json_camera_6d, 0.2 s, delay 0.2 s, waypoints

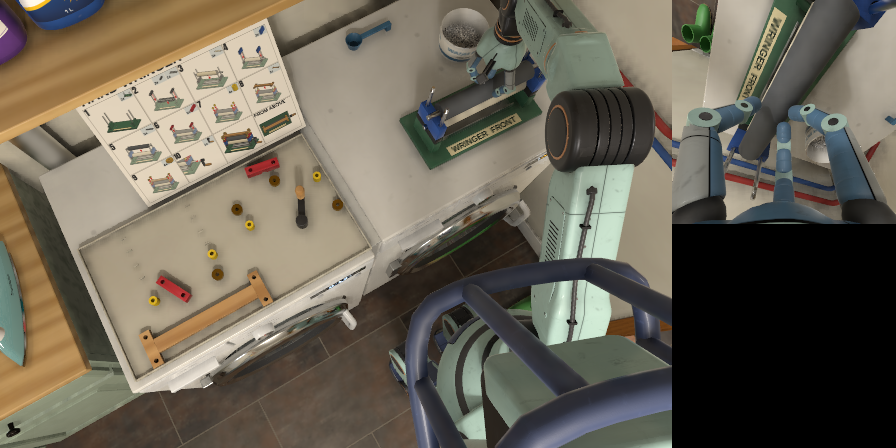R 327 -316 1096, 2 29 96, -46 -85 26, 28, tips 0 -37 147, 12 7 147, -12 7 146. Base. Camera 1125, 0 -29 -96
{"arm": {"position": [0.327, -0.316, 1.096], "rotation": [-0.886, 0.447, -0.121, -0.463, -0.846, 0.263], "gripper": 0.028, "thumb": [0.000, -0.037, 0.147], "index": [0.012, 0.007, 0.147], "middle": [-0.012, 0.007, 0.146]}, "base": [0.000, 0.000, 0.000]}

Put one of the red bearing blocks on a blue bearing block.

{"arm": {"position": [0.293, -0.327, 1.029], "rotation": [-0.886, 0.444, -0.129, -0.463, -0.848, 0.258], "gripper": 0.028, "thumb": [0.000, -0.038, 0.147], "index": [0.012, 0.007, 0.147], "middle": [-0.012, 0.007, 0.146]}, "base": [0.000, 0.000, 0.000]}
